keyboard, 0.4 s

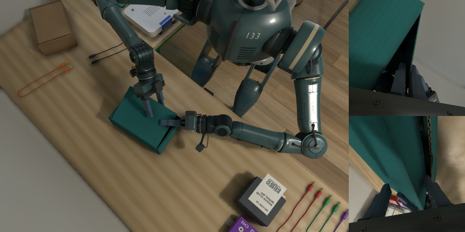R -86 833 358, 17 77 -61, 55 44 71, 60. L -53 840 308, -98 17 13, -20 -94 -26, 7. Base. Camera 1725, -2 93 37, 100 2 0

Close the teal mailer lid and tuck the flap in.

R> d10 f3 w11 i1 l1 z7 L> x7
